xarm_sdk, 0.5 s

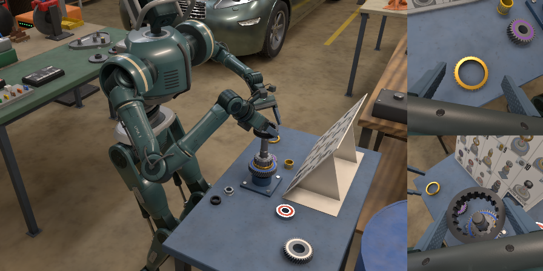R 481 -24 1043, 33 65 -69, 89 -45 1, 83. L 380 284 864, 56 -38 -73, -55 -83 1, 88. Base. Camera 894 -1123 1756, -43 72 -54, 86 51 -1
right.set_servo_cartesian([480.8, -24.2, 1043.1, 179.6, -46.7, 63.5])
right.set_gripper_position(645)
left.set_servo_cartesian([380.3, 283.9, 863.7, 179.4, -42.8, -33.2])
left.set_gripper_position(681)
base.move(0.0, 0.0, 0.0)

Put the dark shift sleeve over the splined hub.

right.set_servo_cartesian([481.0, -22.5, 980.8, 179.5, -46.9, 63.6])
right.set_gripper_position(556)
left.set_servo_cartesian([380.2, 283.9, 863.8, 179.4, -42.8, -33.3])
base.move(0.0, 0.1, 0.0)
